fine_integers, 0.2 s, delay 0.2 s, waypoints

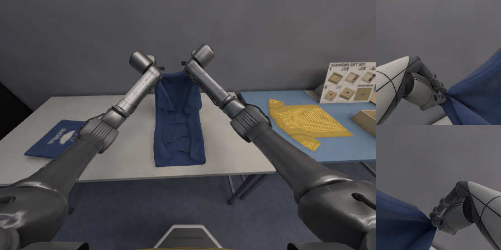R 920 -37 316, 46 3 -89, 89 6 46, 0, tips 18 44 134, 26 56 136, 3 48 134, -11 50 131. L 904 200 296, 46 4 -89, -89 -6 -46, 0, tips 17 -41 134, 26 -55 136, 7 -54 137, -11 -51 131. Base. Head 0 46. Camera 140 1 646, 69 0 -72, 0 -100 0
91961,-3683,31580,19008,20251,4917,0,1752,4411,13366,2641,5575,13624,329,4834,13350,-1150,4970,13077,90361,19961,29621,-20143,18792,-4499,0,1694,-4098,13447,2553,-5482,13594,748,-5361,13678,-1115,-5129,13132,0,0,0,15,8041

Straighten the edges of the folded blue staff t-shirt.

85521,-4283,32766,19519,20993,3839,2,2206,7953,11407,1844,3001,12370,507,4209,12940,-1147,5136,13140,83939,19306,30820,-20841,19419,-3596,0,2182,-8025,11345,1897,-3093,12369,526,-4035,12905,-1114,-5191,13134,-93,-7,-1,144,8055
